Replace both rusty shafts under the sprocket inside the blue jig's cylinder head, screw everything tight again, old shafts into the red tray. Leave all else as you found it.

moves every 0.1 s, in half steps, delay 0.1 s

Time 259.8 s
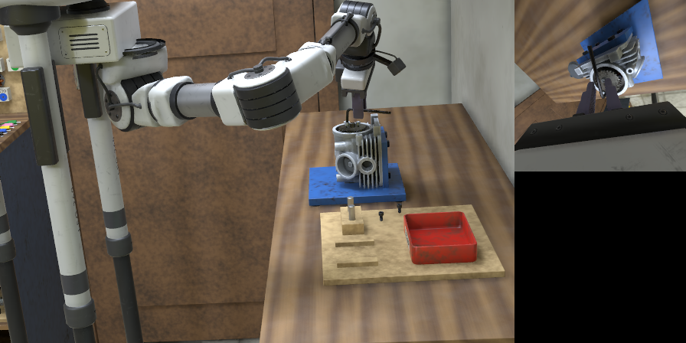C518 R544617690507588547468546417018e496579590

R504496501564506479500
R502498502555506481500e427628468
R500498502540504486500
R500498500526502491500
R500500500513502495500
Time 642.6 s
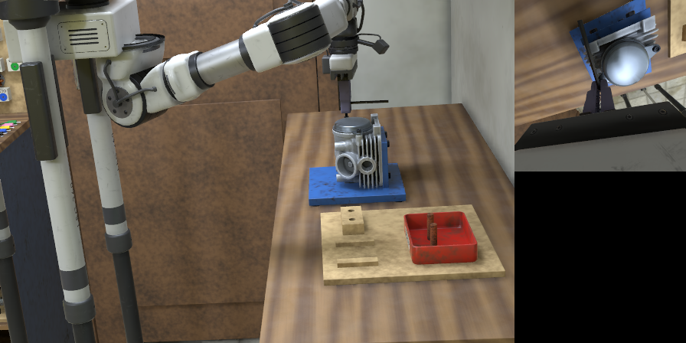C518 R538620704500600500458500409004e511560619

R500500500500616500500
R500500500500608500500
R500494500500568500500
R500488500500518500500e502508498
R500490500500456500500e511534496
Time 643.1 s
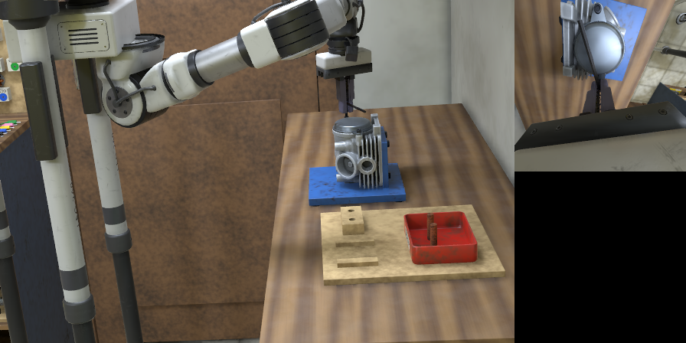C518 R538620704500600500405500470004e510558620

R500498500500408500500e513540497
R500500500500386500500
R500500500500382500500e506520499
R500500500500382500500e504512501
R500500500500384500500
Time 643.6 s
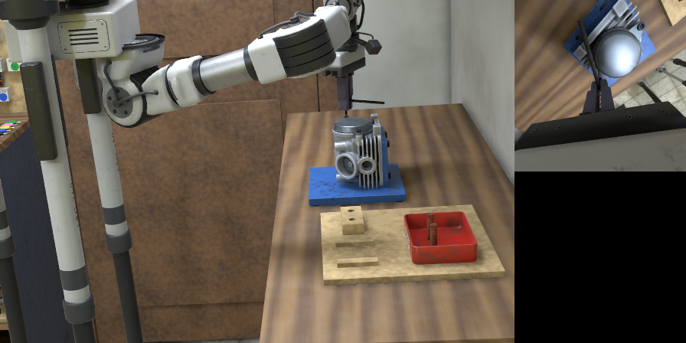C518 R538619704500600500463500407004e513566619

R500500500500384500500e506526499
R500500500500382500500
R500500500500382500500e506524501
R500500500500382500500
R500500498500382500500e505520503
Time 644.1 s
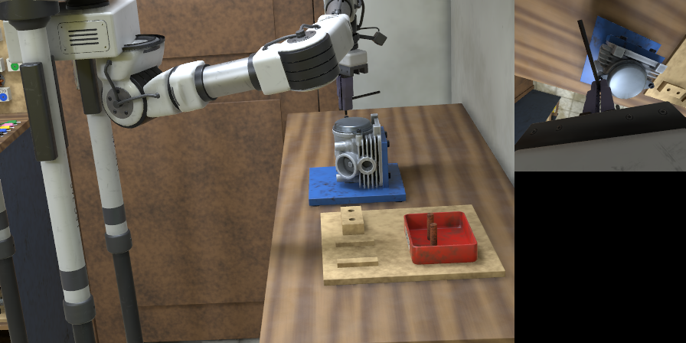C518 R538619705499600500557501418004e515572619

R500500500500382500500
R500500500500384498500e502504502
R500502502500384500500e497486497
R500500500500382500500
R500498500500382500500e503514503
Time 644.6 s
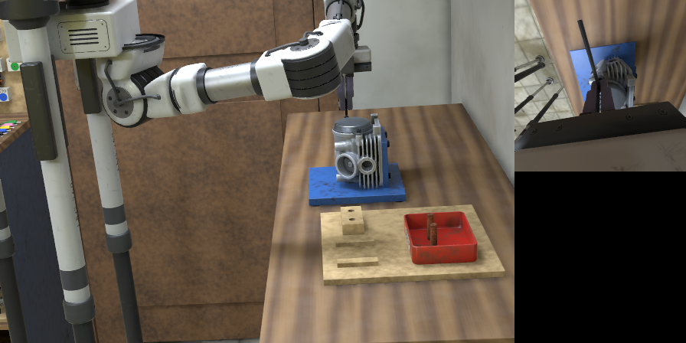C518 R538619705499600500597501524004e515576620

R500500500500382500500e500500500
R500500500500382500500e497484497
R500500500500382500500e498496498
R500500500500382500500
R500500502500382500500e502504502
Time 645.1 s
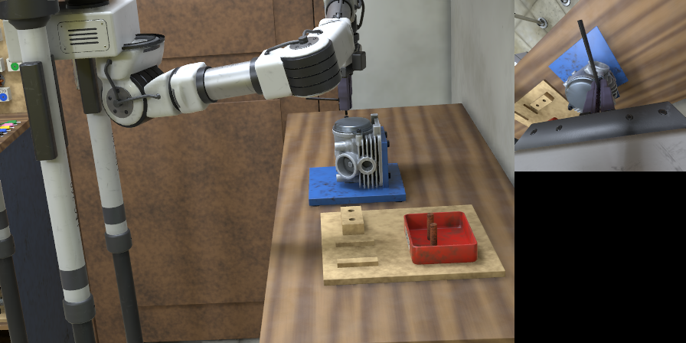C518 R538619704500600500522500598004e516577620

R500500502500382500500e497484497
R500500500500382500500e498494498
R500500500502390500500
R500502500502432500500
R500506500500476500500
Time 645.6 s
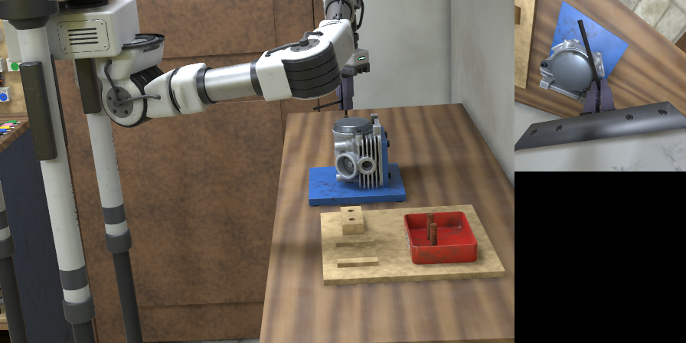C518 R538619705500600500427499569004e516578620

R500506500
R500508500e498496498
hold
hold
hold
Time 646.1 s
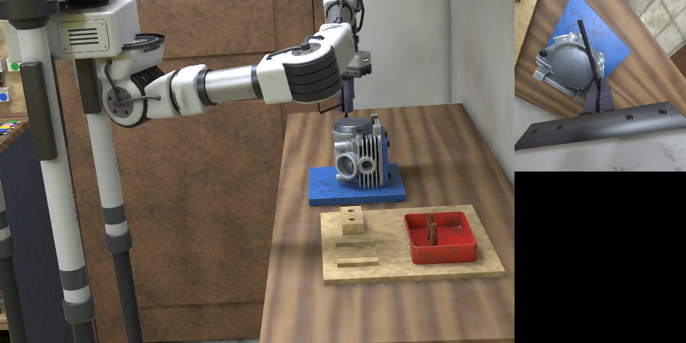C518 R538621705500600500424500566004e516577620

R500500500500546500500
R500502500500594500500e497484497
R500502500500614500500
R500502500500614500500e496476501
R500502500500614502500
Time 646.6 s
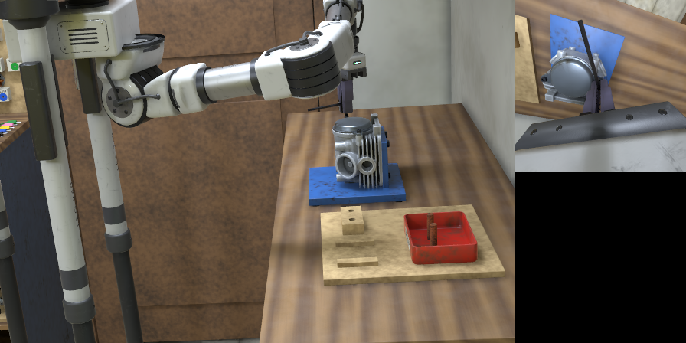C518 R538621705500600500471500596004e515575619

R500502500500614500500e494476499
R500502500500614500500
R500502500500616500500e492472498
R500502500500616500500
R500502500500614500500e492470500
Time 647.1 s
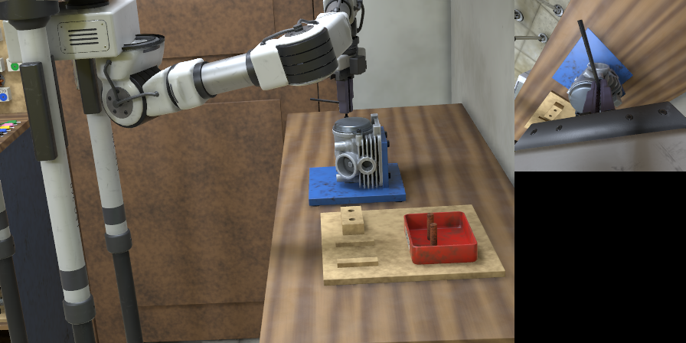C518 R538621705500600500570500571004e514568619

R500502500500614500500
R500502500500614500500e491470502
R500502500500614500500
R500502500500616500500e498498498
R500502500502616500500
